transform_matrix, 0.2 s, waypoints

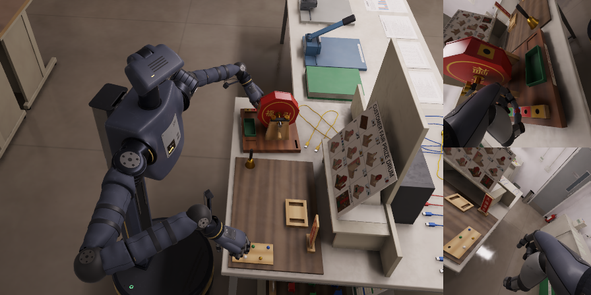R 449 -293 324, 0 0 -100, 97 25 0, 46, tips 15 5 125, 15 88 125, 6 44 74, -10 40 66, -21 39 59. L 266 696 59, 20 24 -95, -76 65 0, 2, tips 18 -34 106, 18 -58 108, 7 -44 64, -10 -42 57, -22 -41 52. Base. Camera 620 -975 1535, -21 66 -73, 95 32 2
right matrix: -0.253 0.967 -0.005 0.449 0.967 0.253 0.001 -0.293 0.002 -0.005 -1.000 0.324; gripper: 0.046; thumb: 0.015 0.005 0.125; index: 0.015 0.088 0.125; middle: 0.006 0.044 0.074; ring: -0.010 0.040 0.066; little: -0.021 0.039 0.059
left matrix: -0.616 -0.762 0.200 0.266 -0.724 0.647 0.237 0.696 -0.310 0.001 -0.951 0.059; gripper: 0.002; thumb: 0.018 -0.034 0.106; index: 0.018 -0.058 0.108; middle: 0.007 -0.044 0.064; ring: -0.010 -0.042 0.057; little: -0.022 -0.041 0.052
base: 0.000 0.000 0.000

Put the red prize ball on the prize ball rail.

left matrix: -0.616 -0.762 0.200 0.267 -0.725 0.647 0.237 0.695 -0.310 0.001 -0.951 0.050; gripper: 0.000; thumb: 0.018 -0.036 0.105; index: 0.019 -0.055 0.106; middle: 0.007 -0.045 0.064; ring: -0.010 -0.043 0.057; little: -0.021 -0.041 0.052
